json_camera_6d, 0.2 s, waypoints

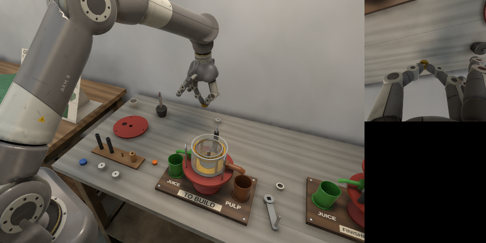R 89 -92 893, 8 74 66, -77 -38 52, 4, tips 0 -15 176, 30 111 168, 0 12 179, -30 100 173. Base. Camera 658, -3 -79 -61
{"arm": {"position": [0.089, -0.092, 0.893], "rotation": [-0.635, 0.553, -0.540, -0.768, -0.378, 0.517], "gripper": 0.004, "thumb": [0.000, -0.015, 0.176], "index": [0.030, 0.111, 0.168], "middle": [0.000, 0.012, 0.179], "ring": [-0.030, 0.100, 0.173]}, "base": [0.000, 0.000, 0.000]}

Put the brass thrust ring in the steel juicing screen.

{"arm": {"position": [0.085, -0.095, 0.823], "rotation": [-0.637, 0.543, -0.547, -0.767, -0.377, 0.519], "gripper": 0.000, "thumb": [0.000, -0.010, 0.174], "index": [0.030, 0.112, 0.168], "middle": [0.000, 0.003, 0.175], "ring": [-0.030, 0.100, 0.173]}, "base": [0.000, 0.000, 0.000]}
